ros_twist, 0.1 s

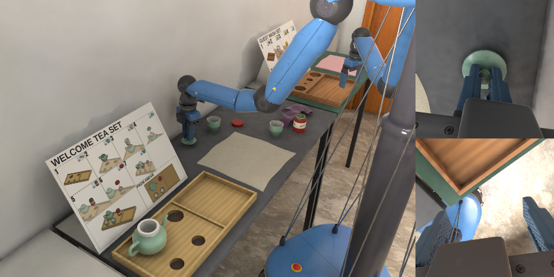R 401 -361 121, 4 -2 -100, 0 -100 2, 94. L 491 451 35, 0 0 -100, 98 17 0, 14. Base. Camera -683 1070 863, 72 -44 -54, -51 -86 1

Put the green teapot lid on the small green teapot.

right_twist: {linear: {x: 0.000, y: 0.000, z: 0.000}, angular: {x: 0.00, y: 0.00, z: 0.00}}
right_gripper: {position: 0.094}
left_twist: {linear: {x: -0.080, y: 0.018, z: 0.126}, angular: {x: 0.00, y: 0.00, z: 0.00}}
left_gripper: {position: 0.008}
cmd_vel: {linear: {x: 0.000, y: 0.000}, angular: {z: 0.00}}
